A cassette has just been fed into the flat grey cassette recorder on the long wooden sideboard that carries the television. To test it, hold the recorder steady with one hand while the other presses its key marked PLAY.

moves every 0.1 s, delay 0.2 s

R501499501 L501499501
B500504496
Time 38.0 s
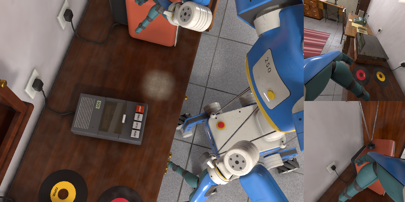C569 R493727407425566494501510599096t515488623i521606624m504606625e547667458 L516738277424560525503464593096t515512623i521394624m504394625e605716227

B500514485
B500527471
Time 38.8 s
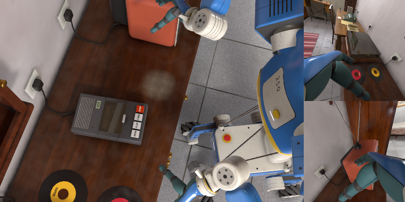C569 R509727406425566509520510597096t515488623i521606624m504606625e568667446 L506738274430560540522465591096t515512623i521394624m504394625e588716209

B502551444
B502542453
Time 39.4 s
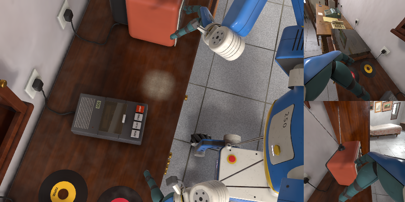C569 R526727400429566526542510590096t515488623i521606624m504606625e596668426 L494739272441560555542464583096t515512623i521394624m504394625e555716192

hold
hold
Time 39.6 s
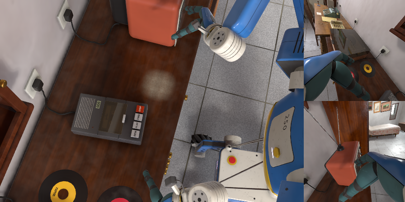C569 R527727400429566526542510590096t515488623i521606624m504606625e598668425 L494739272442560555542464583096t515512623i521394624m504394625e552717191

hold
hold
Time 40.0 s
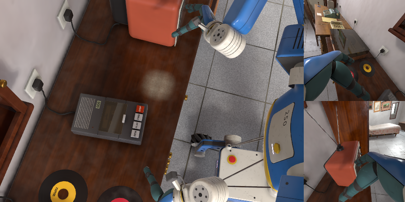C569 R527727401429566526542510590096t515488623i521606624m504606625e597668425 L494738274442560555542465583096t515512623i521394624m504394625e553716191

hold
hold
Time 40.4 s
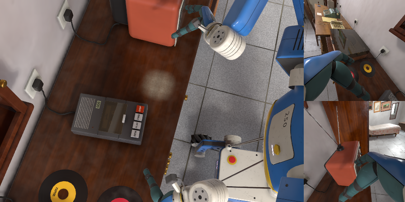C569 R527727401429566526542510590096t515488623i521606624m504606625e597667425 L494738273442560555542464583096t515512623i521394624m504394625e554716191

Rt554548492i503523487m500519496
Rt558576473i505533478m500534487
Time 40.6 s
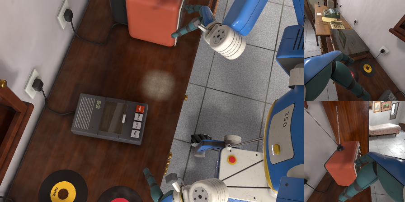C569 R527727401429566526542510590096t517489623i521606624m504606625e597667425 L494738273442560555542464583096t515512623i521394624m504394625e554716191

Rt527590455i505534474m500534484
Rt491575457i503523480m500526483
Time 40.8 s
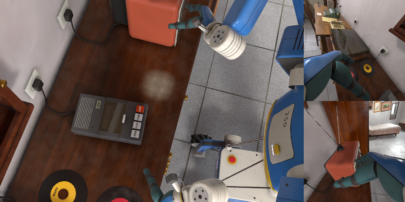C569 R527727401429566526542510590088t555514623i523616620m504618623e597667425 L494738273442560555542464583096t515512623i521394624m504394625e554716191

Ri501510490m500514488
Rt487516490i500501499
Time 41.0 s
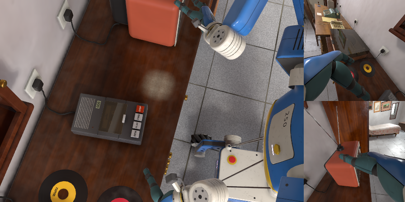C569 R527727401429566526542510590052t579572593i526637605m504642612e597667425 L494738273442560555542464583096t515512623i521394624m504394625e554716191

Rt493499503i495482516m500488510
Rt494483511i490451529m500442522
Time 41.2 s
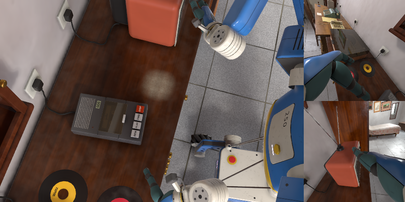C569 R527727401429566526542510590032t562600576i526643598m504651605e597667425 L494738273442560555542464583096t515512623i521394624m504394625e554716191

Rt484469512i491422525m501403497
Rt473458504i496425511m502410462
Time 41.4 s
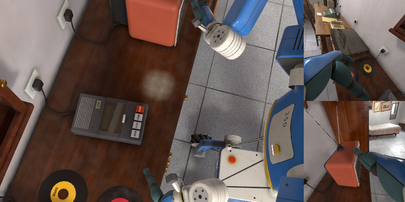C569 R527727401429566526542510590025t559599579i524633608m504644610e597667425 L494738273442560555542464583096t515512623i521394624m504394625e554716191

Rt469459494i500454500m502448453
Ri501482497m501485471
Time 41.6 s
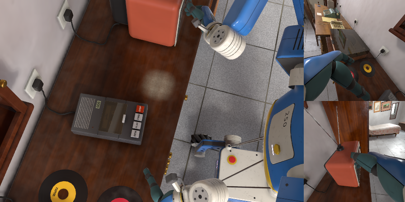C569 R527727401429566526542510590000t549581588i516584629m504573619e597667425 L494738273442560555542464583096t515512623i521394624m504394625e554716191

Rt489486497i500495499
Rt496495498i500497499m500500494
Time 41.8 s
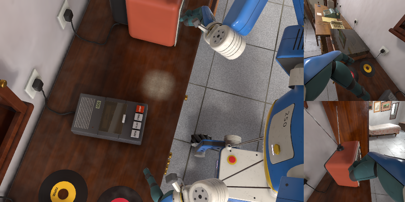C569 R527727401429566526542510590000t530555584i517555626m506544582e597667425 L494738273442560555542464583096t515512623i521394624m504394625e554716191

Rt498497499i500495499
R502500501499501500500
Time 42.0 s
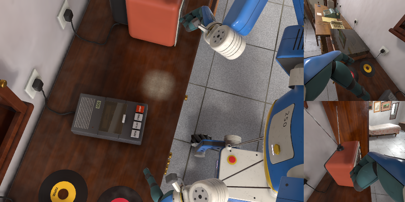C569 R527727401429566526542510590000t523547582i517553626m506543579e597667425 L494738273442560555542464583096t515512623i521394624m504394625e554716191

R503502503496502501500i500497499
R504506505493504502500e507500503
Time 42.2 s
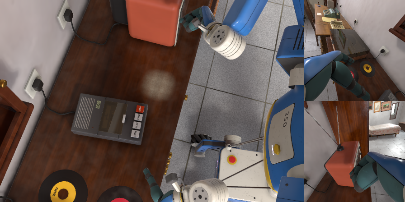C569 R527727401429566526542510590000t522545581i517550625m506544575e597667425 L494738273442560555542464583096t515512623i521394624m504394625e554716191

R505509507490506502500e510499503
R506512508487508503500e512500505
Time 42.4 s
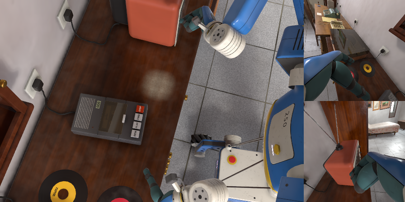C569 R527728402429566525544514589000t522544581i517548625m506544574e598668426 L494738273442560555542464583096t515512623i521394624m504394625e554716191

R508515508483511504500e515502507
R509518508479513505500i500499500e518504509
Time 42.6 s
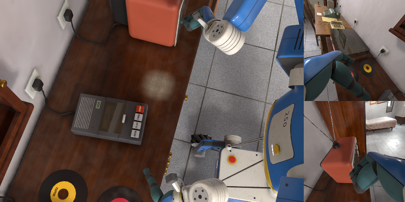C569 R528730403430567523548522585000t522544581i517548624m506544574e600668426 L494738273442560555542464583096t515512623i521394624m504394625e554716191

R509520506476515507500e520506510
R509521503473518507500i500500501e521509511
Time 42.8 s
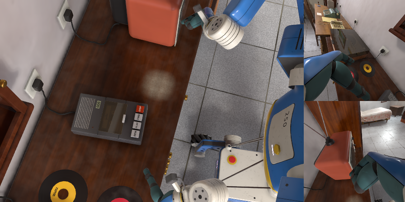C569 R530734405429568520555535576000t522544581i517548624m506544574e603668428 L494738273442560555542464583096t515512623i521394624m504394625e554716191

R508522499469520508500e522512512
R506522494465523509500e523515513
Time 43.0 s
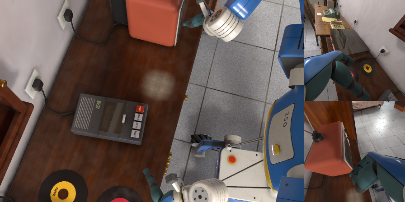C569 R531739406427567516561551561000t522544581i517547624m506544574e608669430 L494738273442560555542464583096t515512623i521394624m504394625e554716191

R504521488462526509500e521518514
R500519483459528508500e520522514
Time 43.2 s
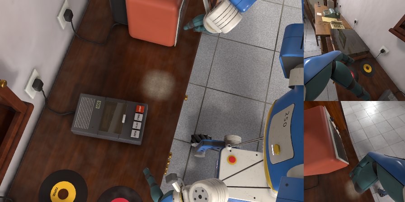C569 R532744405425566511565567536000t522544581i517547624m506544574e613672433 L494738273442560555542464583096t515512623i521394624m504394625e554716191

R496515479457529507500e518525514
R491510475455531506500e515530515
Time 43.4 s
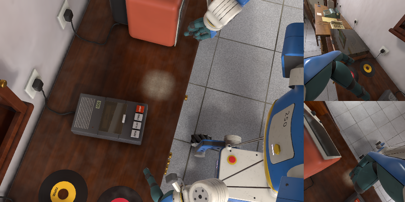C569 R533749402423563508564577501000t522544581i517547624m506544574e618676436 L494738273442560555542464583096t515512623i521394624m504394625e554716191

R487504472453532505500e511532514
R484500471451532502500e508535513
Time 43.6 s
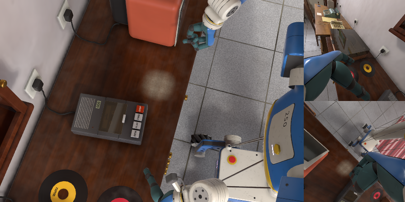C569 R531752397421562505555574461000t522544581i517547624m506544574e622681439 L494738273442560555542464583096t515512623i521394624m504394625e554716191

R480496471450531500500e502538512
R477494472449531497500e497539511
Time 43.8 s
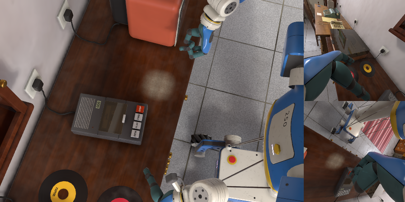C569 R528753390421561502539554425000t522544581i517547624m506544574e624688442 L494738273442560555542464583096t515512623i521394624m504394625e554716191

R475493474449530494500e492539509
R474493477450528491500e485539506
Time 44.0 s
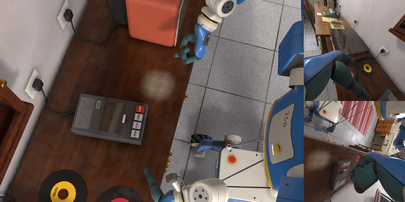C569 R523752384421562498519521404000t522544581i517547624m506544574e625696444 L494738273442560555542464583096t515512623i521394624m504394625e554716191

R474495479452526488500e483538505
R475499481456523486500
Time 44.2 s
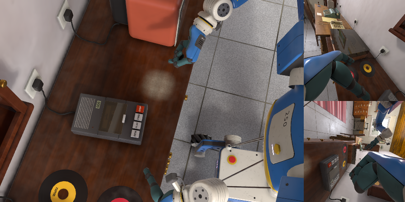C569 R518751378424564491497483402000t522544581i517547624m506544574e623703446 L494738274442560555542464583096t515512623i521394624m504394625e554716191

R476504481459521485500 L501499499
R479508482463520484500
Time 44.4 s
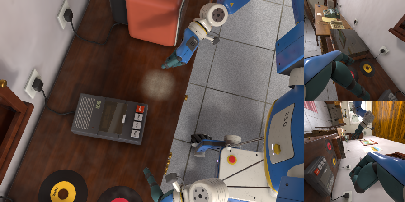C569 R512751374428567482476451416000t522544581i517547624m506544574e620711448 L494738274442560555542464583096t515512623i521394624m504394625e554716191

R482513482467518483500
R485516482470516482500e472519495
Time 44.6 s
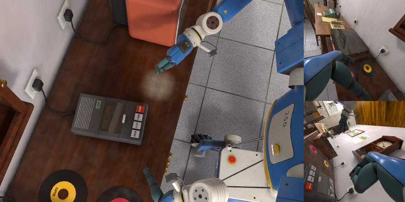C569 R507752370433569472457433439000t522544581i517547624m506544574e614718448 L494738273442560555542464583096t515512623i521394624m504394625e554716191

R488518483475515483500e473516494
R491519485479513484500e476513494
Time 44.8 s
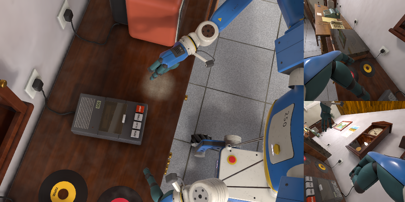C569 R503756365439570463441428463000t522544581i517547624m506544574e609723447 L494738273442560555542464583096t515512623i521394624m504394625e554716191

R494519486483511485500e477508494
R497517487487510487500e479506494
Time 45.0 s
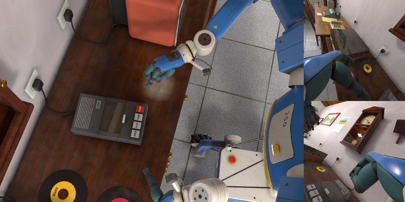C569 R501760361444570457429432483000t522544581i517547624m506544574e603726446 L494738273442560555542464583096t515512623i521394624m504394625e554716191

R499516489490508489500e482505494
R500513492492507491500e486504495
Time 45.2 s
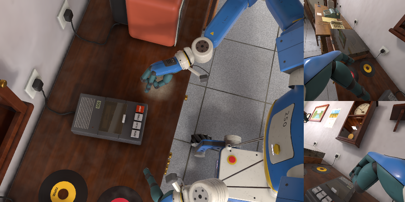C569 R499765358448571453421439497000t522544581i517547624m506544574e598728444 L494738273442560555542464583096t515512623i521394624m504394625e554716191

R500509494495505493500e489502496
R501506496497503496500e492501497
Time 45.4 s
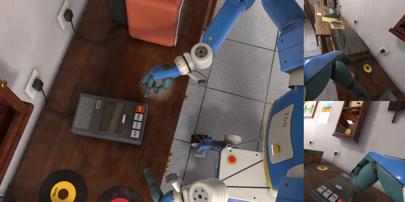C569 R499769356451571450416446506000t522544581i517547624m506544574e594730443 L494738273442560555542464583096t515512623i521394624m504394625e554716191

R501502498
hold
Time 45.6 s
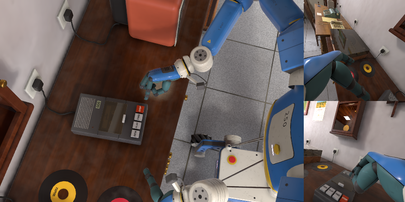C569 R499771355452572450414450510000t522544581i517547624m506544574e592730442 L494738273442560555542464583096t515512623i521394624m504394625e554716191

R501498500500500500500
hold
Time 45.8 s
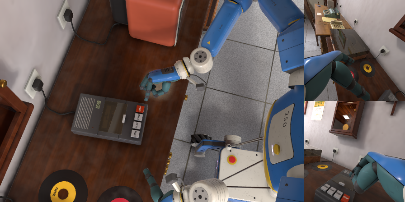C569 R499771355452572449414451511000t522544581i517547624m506544574e591730442 L494738273442560555542464583096t515512623i521394624m504394625e554716191

hold
hold
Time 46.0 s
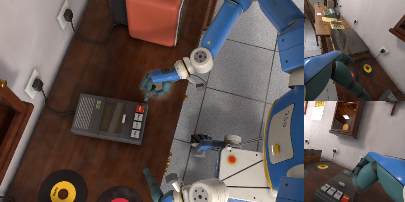C569 R499771355452572449414451511000t522544581i517547624m506544574e591730442 L494738273442560555542464583096t515512623i521394624m504394625e554716191

hold
R502498500
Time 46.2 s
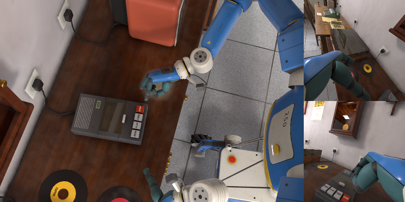C569 R499771355452572449414451511000t522544581i517547624m506544574e591730442 L494738273442560555542464583096t515512623i521394624m504394625e554716191

R502497500
hold
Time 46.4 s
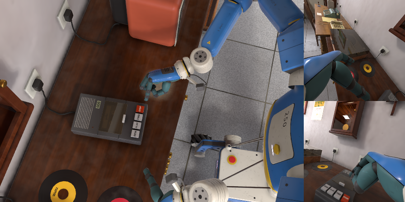C569 R499771355452572449414451511000t522544581i517547624m506544574e591730442 L494738273442560555542464583096t515512623i521394624m504394625e554716191

hold
hold
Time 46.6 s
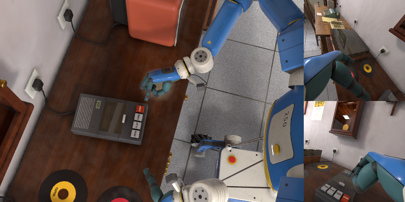C569 R499771355452572449414451511000t522544581i517547624m506544574e591730442 L494738273442560555542464583096t515512623i521394624m504394625e554716191

R499501497 L495503508499505502500t500490501i500510501m500511500
R498503495 L488507517498510504500t500489501i500512501m500512500
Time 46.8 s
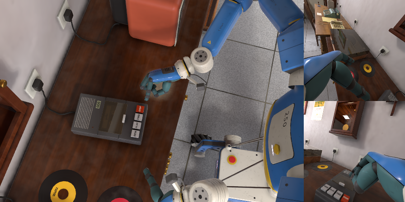C569 R499771355452572449414451511000t522544581i517547624m506544574e591730442 L494738273442560555542464583096t515512623i521394624m504394625e554716191

R497505494 L481510526497513505500t500487501i500514501m500512500
R496506492 L476513532496515506500t500488500i500511500m500512500
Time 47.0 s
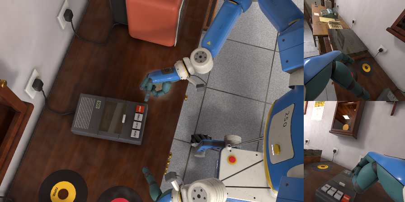C569 R499771354452572449414451511000t522544581i517547624m506544574e590731442 L492740276443559557547466581092t515507624i521400626m504399625e553717191

R496506491 L473515536496516506500t500488500i500511500m500512500
R496507491 L472517538496516507500t500488500i500510500m500512500
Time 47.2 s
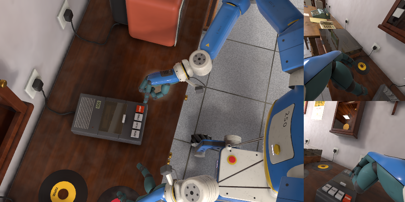C569 R498773352452572449414451511000t522544581i517547624m506544574e589732441 L487742282447559561556470577077t515500624i521408626m504406625e550721194

R496507491 L472517539496516507500t500488500i500511500m500512500
R496507491 L471517539496516507500t500489500i500511500m500511500
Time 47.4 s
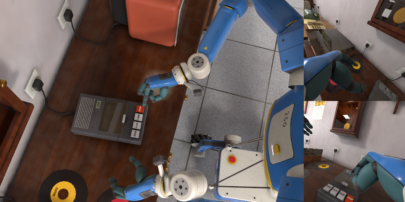C569 R497774350452572449414451511000t522544581i517547624m506544574e587735440 L481746290453559566567475570062t515492624i521415626m504414625e546725198

R496508491 L471518540497516507500t500492500i500505500m500505500
R496508491 L471519539497516506500t500498500i500504500m500504500
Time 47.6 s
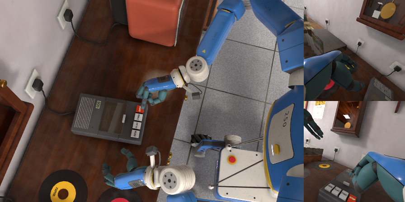C569 R496776348452572449414451511000t522544581i517547624m506544574e586737439 L475750299458559569576481562049t515485625i521421626m504421625e542729203

R496508491 L471520539496516506500t500501500m500501500
R496508491 L471521538496516507500t500497499i500505499m500503499
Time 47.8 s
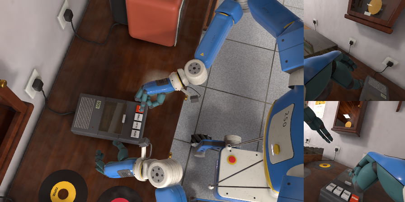C569 R495778346452572449414451511000t522544581i517547624m506544574e584739437 L469755308464559572584486553040t515480625i521426626m504425625e538733208

R496508491 L472523538497516507500t500498500i500501500m500501500
R496508491e491506492 L473524537497516507500t500495499i500503499m500502499
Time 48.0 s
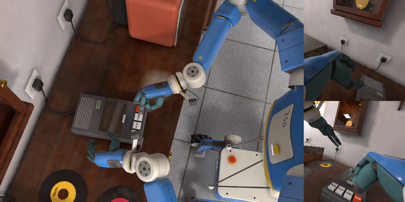C569 R494780344453572449414451511000t522544581i517547624m506544574e583742435 L462759317470560574590492543039t515481625i521427626m504426625e534735214

R496509492e492507492 L473526535496516507500t500500501i500499500m500500501
R497510493 L474528534496516506500i500499500
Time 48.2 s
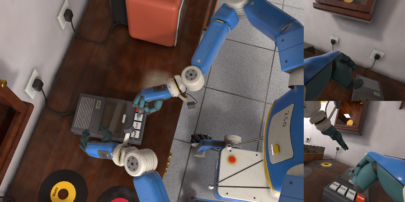C569 R492783343452572449414451511000t522544581i517547624m506544574e581744434 L457765325476560576595497532036t515479624i521429625m504427625e531738220

R498510494 L478531529497515506500t500501500
R498509495 L482532525497515506500
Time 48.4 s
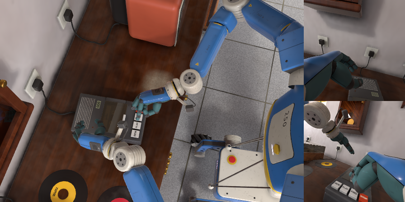C569 R491785341452572449414451511000t522544581i517547624m506544574e579745432 L451771333483562577598503520034t515478624i521429625m504428625e528739228

R499507496 L487530517497514506500
R500506498 L490526511497513506500m500500499
